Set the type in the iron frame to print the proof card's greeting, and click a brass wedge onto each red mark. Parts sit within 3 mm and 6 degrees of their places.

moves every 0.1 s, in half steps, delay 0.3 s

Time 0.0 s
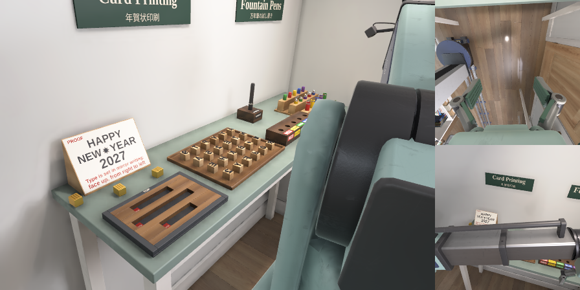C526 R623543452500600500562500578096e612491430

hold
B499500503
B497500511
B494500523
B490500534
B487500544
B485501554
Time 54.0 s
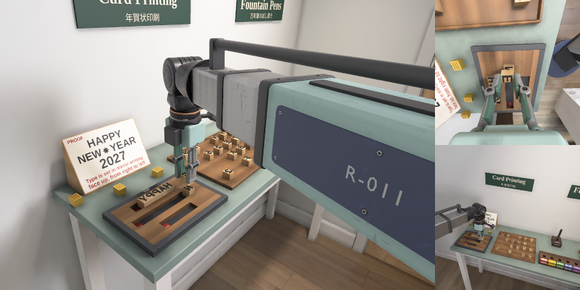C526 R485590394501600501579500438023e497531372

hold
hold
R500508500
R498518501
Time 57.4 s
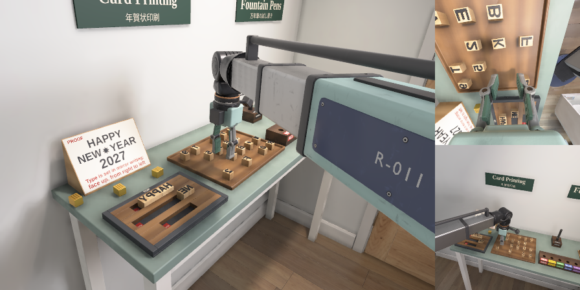C526 R510591432500600500578500437036e517532408

R579502622
R575504615502502499500
R561508595
R546516567
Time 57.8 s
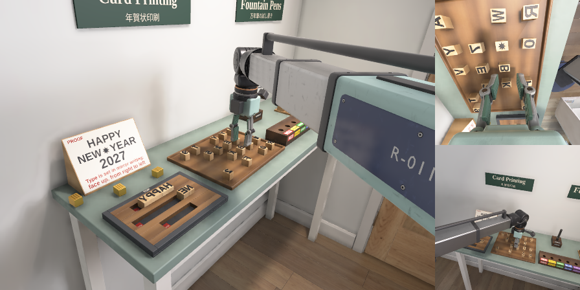C526 R522591450500600500577500436036e528532428

R525516539
R513512518
hold
hold
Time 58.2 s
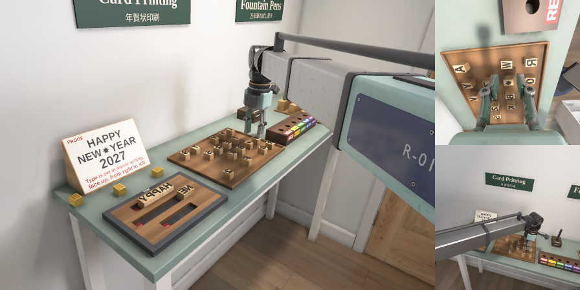C526 R534592469500600500576500435036e538534444

hold
R499516498
R499528498500498500500
R497532499
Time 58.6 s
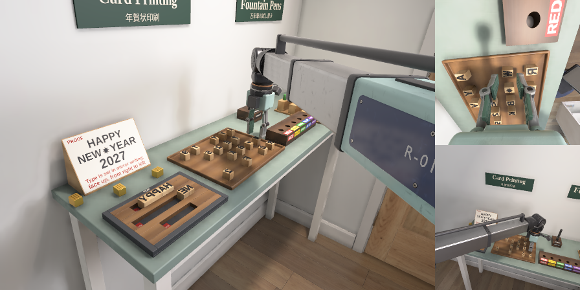C526 R536593471500600501576500435036e539535446

R498522501
hold
R500504500
hold
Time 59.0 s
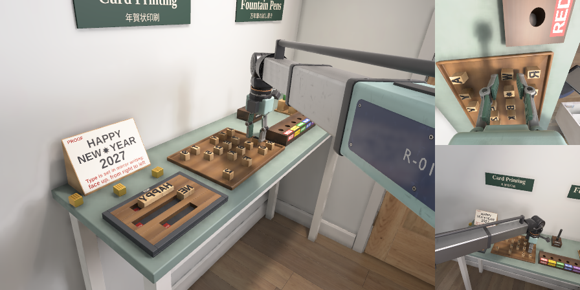C526 R536597471500600500577500436036e539538446

R500502500500500500464
R500500500
hold
hold
hold
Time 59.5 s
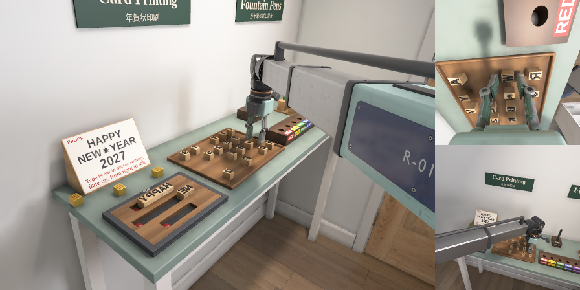C526 R536598471500600501577500436036e539539446

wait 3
R500488500
R498474496
R489456481
R474446459
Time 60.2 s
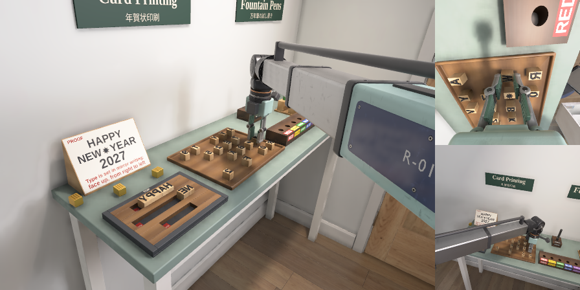C526 R536598471500600501577500436023e539539446

R453454430
R438470403
R428486388
R423494382498498501500
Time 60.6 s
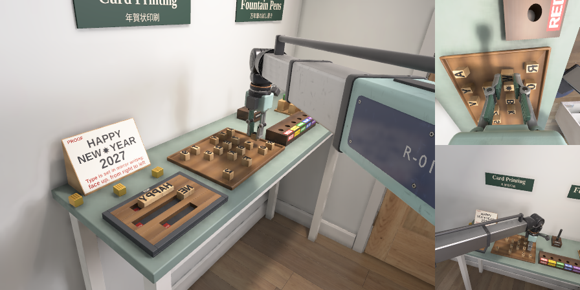C526 R534592469500600501577501436023e537534444

R422498380
R422500380
R422500380
R422500380
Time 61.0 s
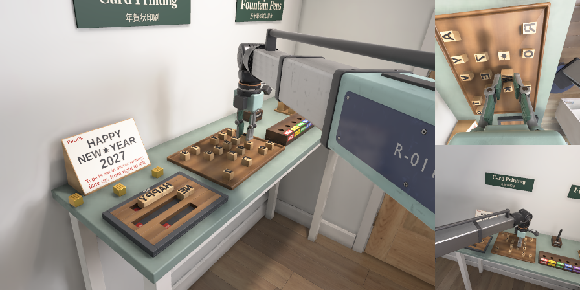C526 R523589452500600501577500436023e528531427

R422500380
R422502380500498500500
R422500380
R422500380
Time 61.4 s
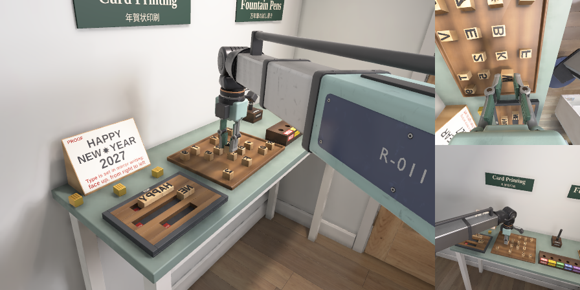C526 R510589432500600500577500437023e517530408

R422500380
R423502382
R428504388
R435506398498498501500
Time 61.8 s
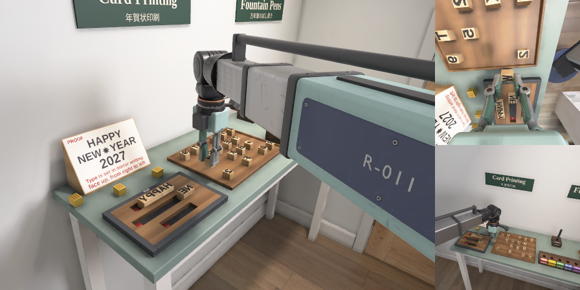C526 R497589413500600501578500437023e506530389

R452510423
R467514449
R483512475
R492508488
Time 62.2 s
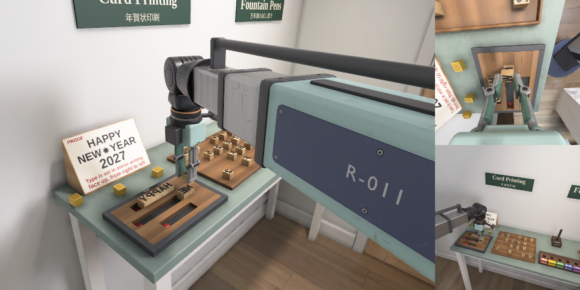C526 R485589394500600501578500438023e497531372

hold
hold
hold
R500508500
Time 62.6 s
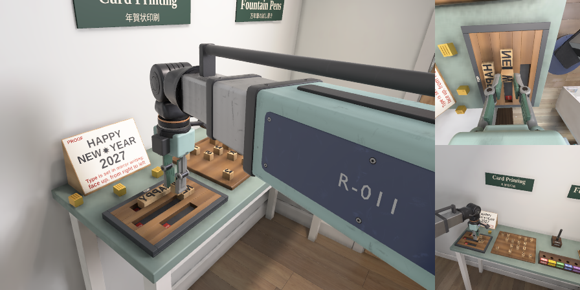C526 R481591388500600500578500438023e494532367

R500518500
R500524500
R498526501
R501526502
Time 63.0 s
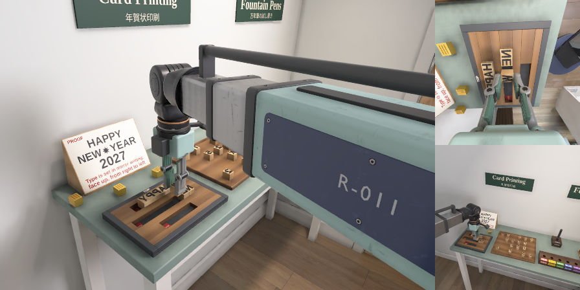C526 R480591388500600500578500438023e494533367

R501524502
R504518505
R504514505
R503508505
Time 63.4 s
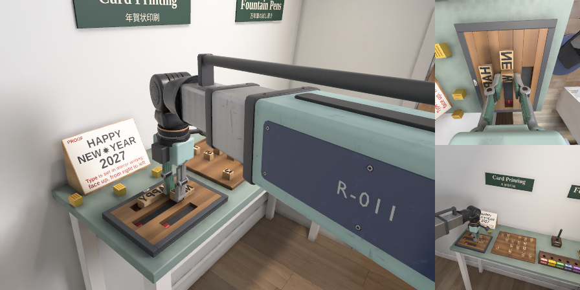C526 R480596388500600500578500438023e494536367

hold
hold
hold
R500500500500500500510
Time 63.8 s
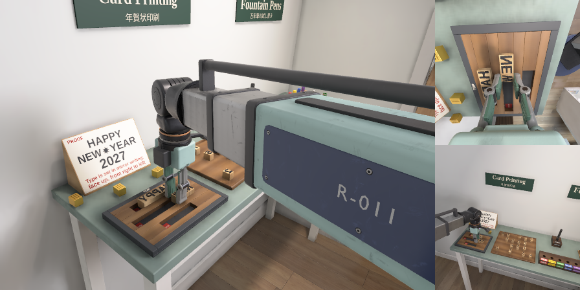C526 R481598388500600500578500438023e494538367

R500500500500500500507
hold
hold
R500498500
R500488500
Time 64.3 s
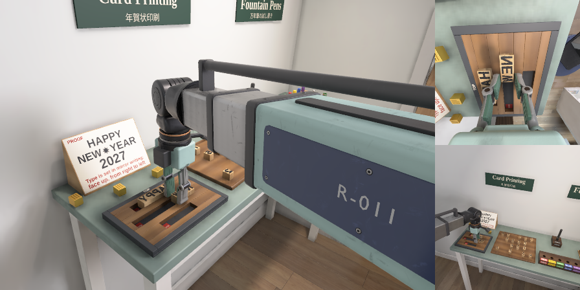C526 R481598389500600500578500438031e494538368

R504476503
R515464522
R531458545500500500506
R548466577
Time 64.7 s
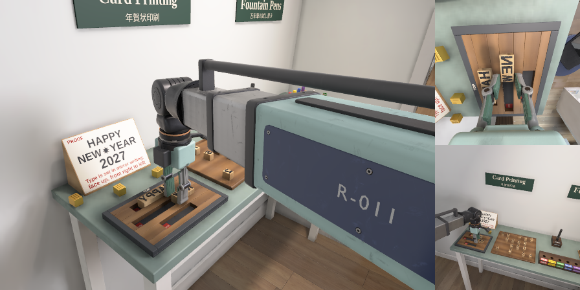C526 R481598389500600500578500438030e494538368

R563480598
R572492612
R576498617
R577500618502498499500
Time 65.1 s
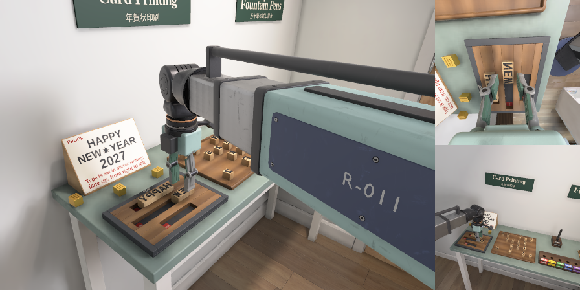C526 R485592395500600500579500438036e497533373

R578500620
R578500620
R577500618
R577500618
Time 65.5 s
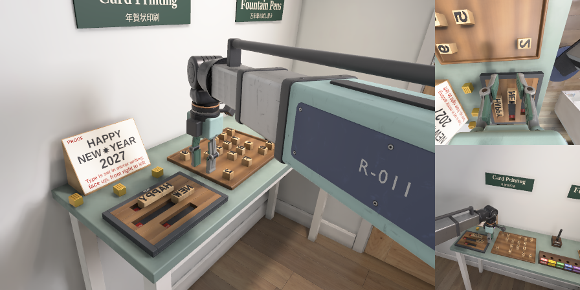C526 R495591411500600500579500438036e507532390

R577500618
R575500619500498500500
R574500617
R572502612
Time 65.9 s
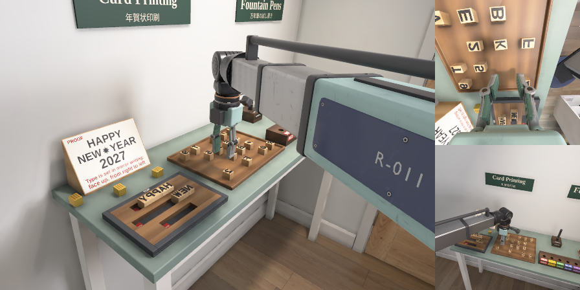C526 R510591433500600500579500439036e517532409

R566506599
R549512574
R531518547
hold
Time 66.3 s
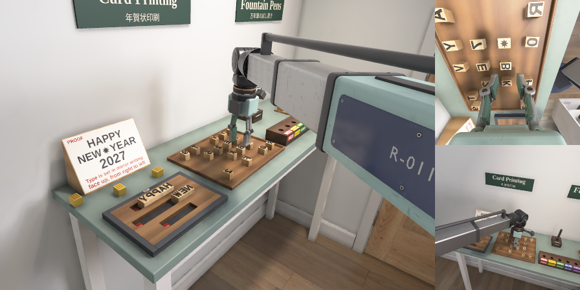C526 R522591452499600500580500439036e527532427

R506510508
hold
hold
R500500500
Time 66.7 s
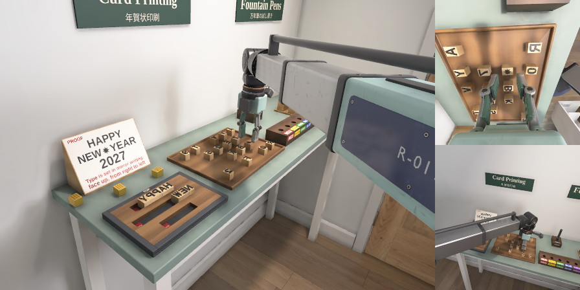C526 R529593462500600500580500439036e533534437

hold
R500508500
R499522498
R499530498500498500500
R497526499
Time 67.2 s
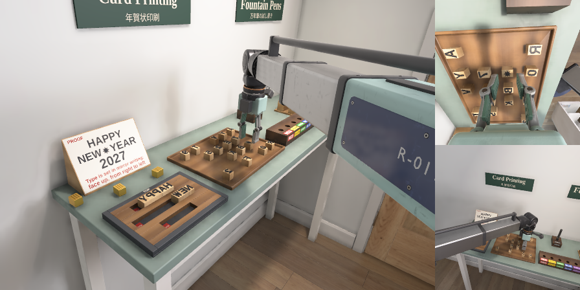C526 R529594462500600500580500439036e533535437

hold
R500506500
hold
R500502500500500500464
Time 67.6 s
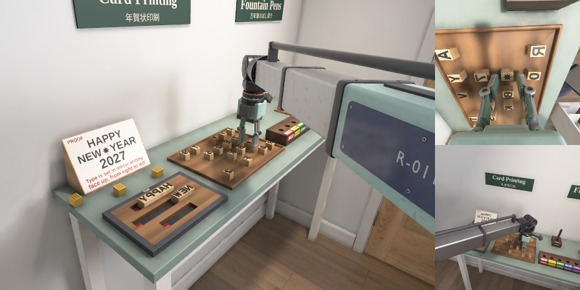C526 R529598462500600500580500440036e533538437

hold
hold
hold
hold
hold
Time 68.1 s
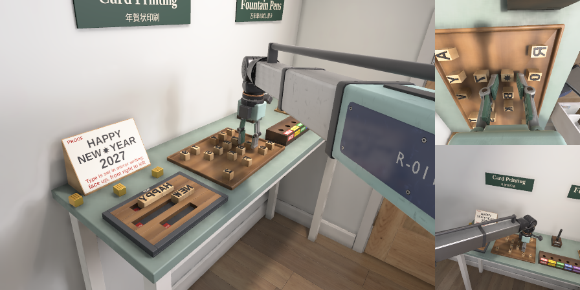C526 R529598462500600500580500440035e533539437

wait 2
R500486500
R498472496
R487454477
R471444454
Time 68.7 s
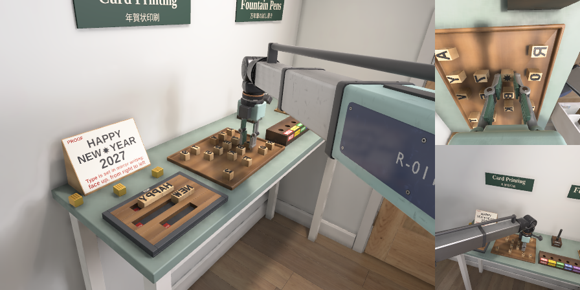C526 R529598462500600500580500440023e533539437

R449454422
R434472399500502500500
R424488383
R421496378
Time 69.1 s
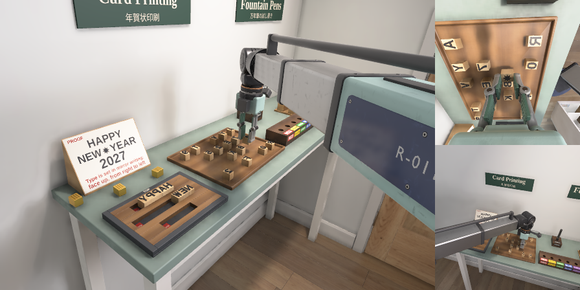C526 R527592459500600500580500440023e531534434

R420500374
R420500374
R420500374500502500500
R420500374
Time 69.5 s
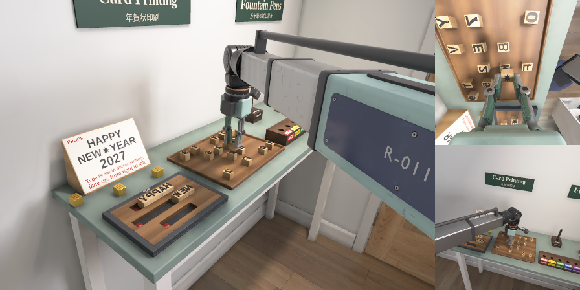C526 R514589439500600501580500440023e521530417

R420500374
R418500375
R420500376498502501500
R420500376
